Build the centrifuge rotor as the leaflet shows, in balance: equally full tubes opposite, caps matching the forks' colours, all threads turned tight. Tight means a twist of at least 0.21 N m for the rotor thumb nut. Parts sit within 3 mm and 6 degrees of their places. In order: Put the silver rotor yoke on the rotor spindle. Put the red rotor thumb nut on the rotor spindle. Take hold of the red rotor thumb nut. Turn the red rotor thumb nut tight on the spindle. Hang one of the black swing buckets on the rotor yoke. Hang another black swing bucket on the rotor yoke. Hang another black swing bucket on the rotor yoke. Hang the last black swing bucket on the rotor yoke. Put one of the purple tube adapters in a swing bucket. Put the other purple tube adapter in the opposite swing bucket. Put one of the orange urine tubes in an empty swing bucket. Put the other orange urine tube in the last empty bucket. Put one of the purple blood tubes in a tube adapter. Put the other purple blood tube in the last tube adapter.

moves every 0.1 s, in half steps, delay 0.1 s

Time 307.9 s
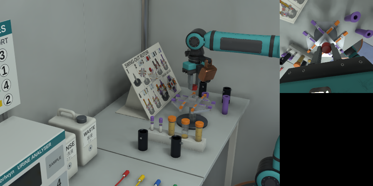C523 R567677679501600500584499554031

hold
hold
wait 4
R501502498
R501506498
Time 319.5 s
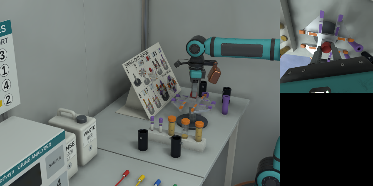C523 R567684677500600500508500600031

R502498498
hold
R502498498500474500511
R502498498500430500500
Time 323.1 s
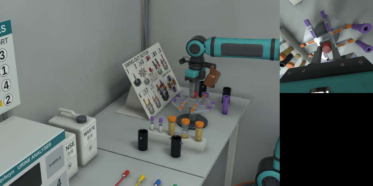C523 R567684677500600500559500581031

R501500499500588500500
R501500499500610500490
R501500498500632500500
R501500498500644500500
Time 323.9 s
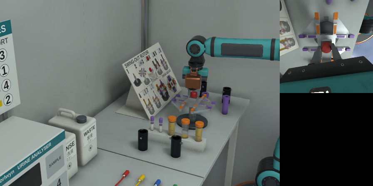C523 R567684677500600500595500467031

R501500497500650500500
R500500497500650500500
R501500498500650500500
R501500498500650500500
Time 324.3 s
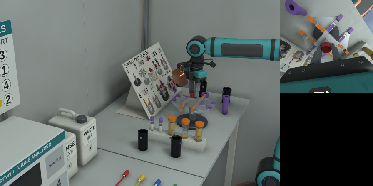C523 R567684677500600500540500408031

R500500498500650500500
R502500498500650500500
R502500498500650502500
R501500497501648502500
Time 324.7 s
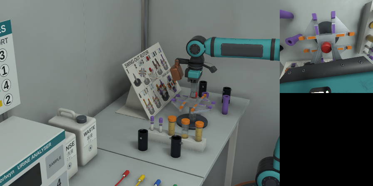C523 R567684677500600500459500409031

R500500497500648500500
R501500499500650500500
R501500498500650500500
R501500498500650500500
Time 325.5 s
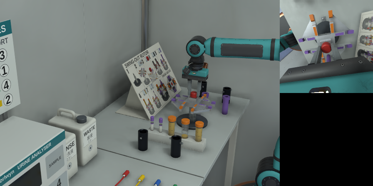C523 R567684677500600500412500548031

R500500497500650500500
R501500498500650500500
R501500498499624502500
R500500498500580502500
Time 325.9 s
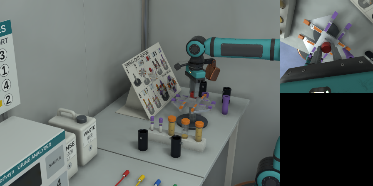C523 R567684677501600500476500597031

R502500498500538502500
hold
hold
R502500498500500500500
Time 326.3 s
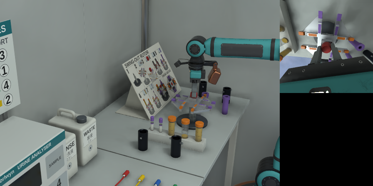C523 R567684677500600500511500599031

hold
R502500498500492500511
R502500498500454500500
R502498498500408500500
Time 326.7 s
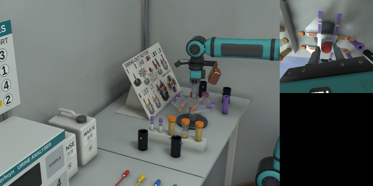C523 R567685677500600500511500599042

R502496498500372500500
R502498500500356500500
R502498501502352501500
R500498500502350501500
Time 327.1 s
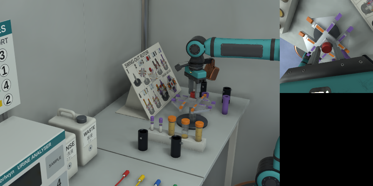C523 R567685676500600500455500590042

R501498498502350501500
R502498499500350500500
R502498499500350500500
R502498499500350500500
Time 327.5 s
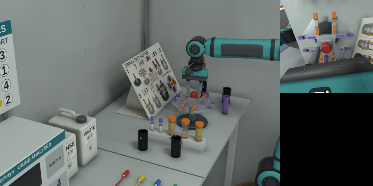C523 R567685677500600500402500518042

R502498498500350500500
R502498498500350500500
R503498499500352500500
R503498499499352502500
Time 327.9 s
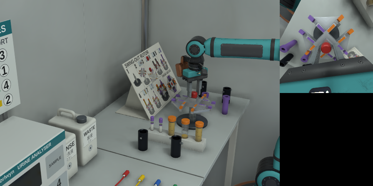C523 R567685677500600500415500448042

R501498499499352501500
R502498499500350500500
R502498499501350502500
R502498500500350500500
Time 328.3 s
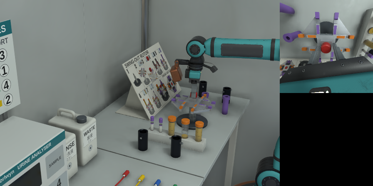C523 R567685676500600500490500400042

R502498500500350500500
R502498500500350500500
R500498500500350500500
R501498498500350500500
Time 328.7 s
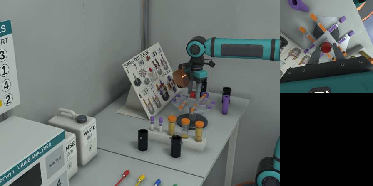C523 R567685677500600500567500426042

R501498499500350500500
R502498499500350500500
R502498499500350500500
R502498500500352500500
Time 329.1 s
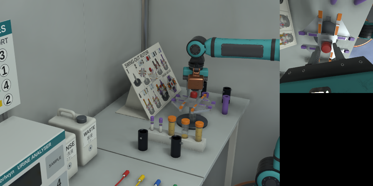C523 R567685677499600500600501499042

R502498498500352498500
R503498499501358498495
R501498498501396498500
R501498498500444500487
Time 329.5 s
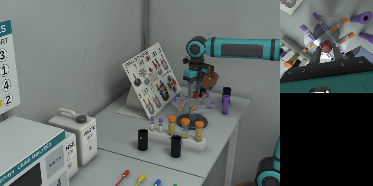C523 R567685676500600500570500572037

R502498499500500500500
R500498497500540500500
R500498497500564500500
R502498499500578500500
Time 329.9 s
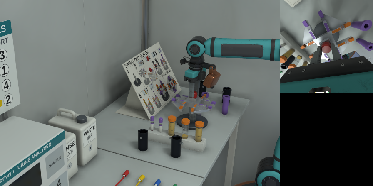C523 R567685677500600500567500574031

R501498499500600500490
R501498498500622500500
R501498498500638500500
R501498498500646500500
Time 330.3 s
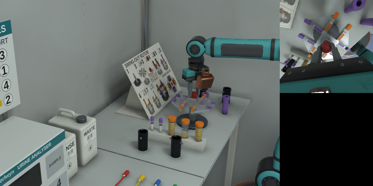C523 R567685677500600500593500537031

R500498498500648500500
R502498498500650500500
R502498500500650502500
R502498499500650500500
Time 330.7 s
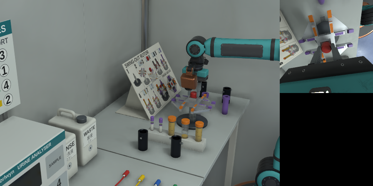C523 R567685677500600500586500449031

R502498499500650500500
R501498498500650500500
R503498499500650500500
R503498499500650500500
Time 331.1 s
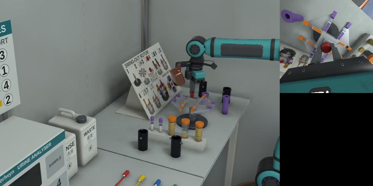C523 R567685677500600500520500402031

R502498498500650500500
R502498498500650500500
R503498497500650500500
R502498496500650500500
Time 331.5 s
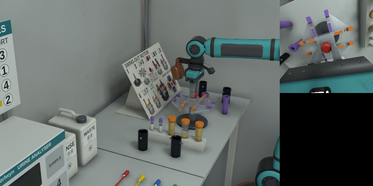C523 R567685677500600500450500413031

R503498497500650500500
R502498497500650500500
R502498496500648500500
R501498496500648500500
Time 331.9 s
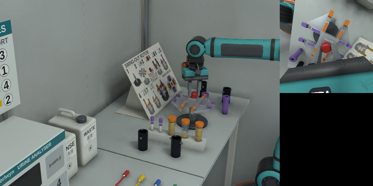C523 R567685677500600500402500478031

R502498496500650500500
R501498496500650500500
R501498497500650500500
R501498497500650500500
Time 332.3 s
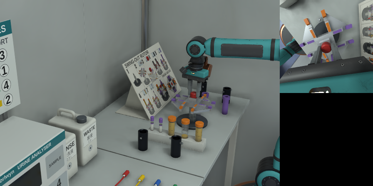C523 R567685677500600500424500565031

R500498497500650500500
R499498497500642500500
R501498498500604500500
hold
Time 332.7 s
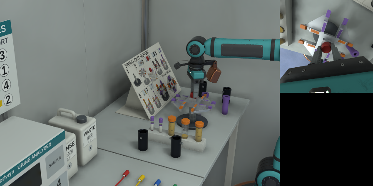C523 R567685677500600500495500600031

R500498498
R500498498500506500500
hold
hold
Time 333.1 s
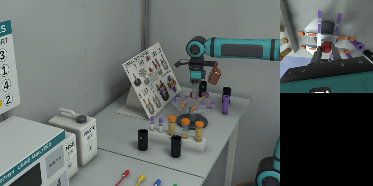C523 R567685677500600500512500599031

hold
R500498498500454500511
R500498498500406500500
R500498498500368500500
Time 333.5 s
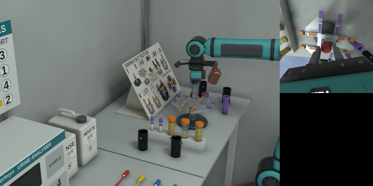C523 R567685677500600500508500600039

R502498498500354500500
R502498499502352501500
R503498499502350501500
R503498500502350501500
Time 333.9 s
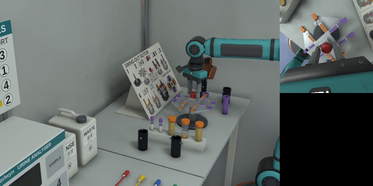C523 R567685677500600500430500572042

R502498499500350500500
R502498499500350500500
R502498499500350500500
R502498500500350500500
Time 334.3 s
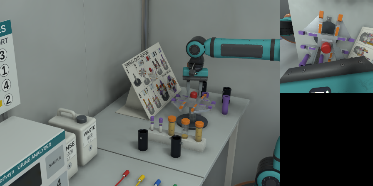C523 R567685677500600500400500508042

R502498498500350500500
R503498499500350500500
R501498498499352502500
R501498499499352501500
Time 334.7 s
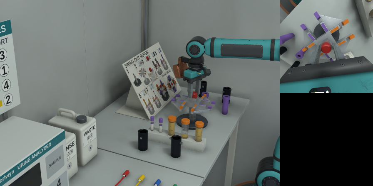C523 R567685677500600500427501431042

R502498499500352500500
R502498499500350500500
R502498500500350500500
R502498500500350500500
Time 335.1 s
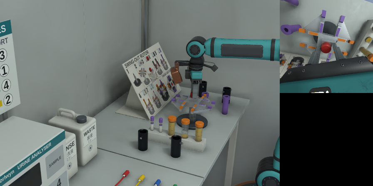C523 R567685676500600500511500401042

R502498500500350500500
R503498499500350500500
R501498498500350500500
R501498499500350500500
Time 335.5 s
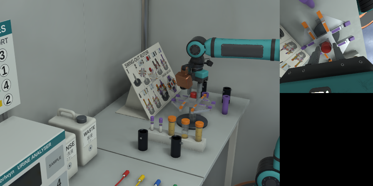C523 R567685677500600500581500441042

R502498499500350500500
R502498499500350500500
R502498500500350498500
R502498500500352498500
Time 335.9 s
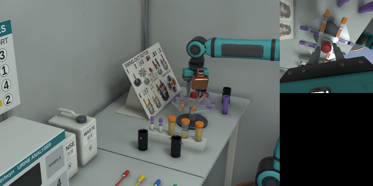C523 R567685676499600500600501510042

R500498500501358498495
R501498498500396500500
R501498498500448500464
R502498499500520500500
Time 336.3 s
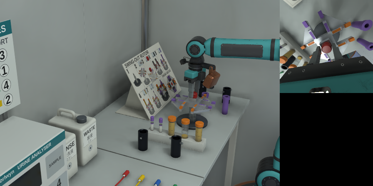C523 R567685677500600500564500576037

R500498497500580500500
R500498497500620500500
R501498499500636500500
R501498498500642500500
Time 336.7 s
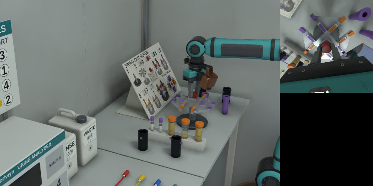C523 R567685677500600500586500551031

R501498498500642500500
R500498498500642500500
R502498498500640500500
R502498498500640500500
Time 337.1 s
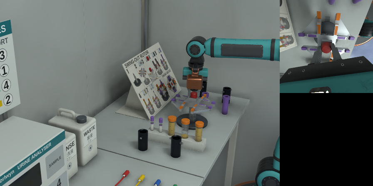C523 R567685677500600500597500475031

R501498497500640500500
R501498497500642500500
R501498499500642500500
R501498498500642500500
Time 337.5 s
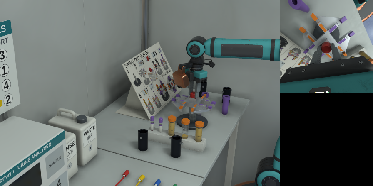C523 R567685677500600500560500420031

R501498498500640500500
R500498498500640500500
R502498498500640502500
R502498498500640502500
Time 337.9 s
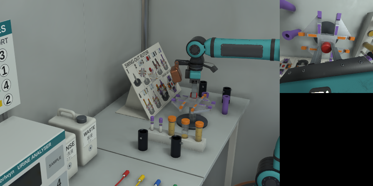C523 R567685677500600500477500403031

R501498497501636502500
R501498497500600500500
R500498497500558500500
hold
